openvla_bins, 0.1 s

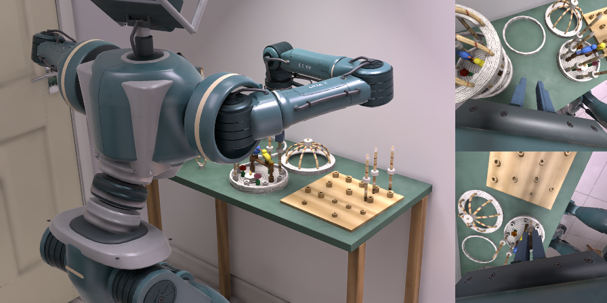R 132 -40 1799, 4 91 41, -22 41 -89, 7. L -75 -73 1997, 57 71 42, 16 40 -90, 21. Base. Camera 864, -4 -91 -41

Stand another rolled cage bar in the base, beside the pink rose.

112 129 129 128 128 128 18 128 128 128 128 128 128 49 128 128 128
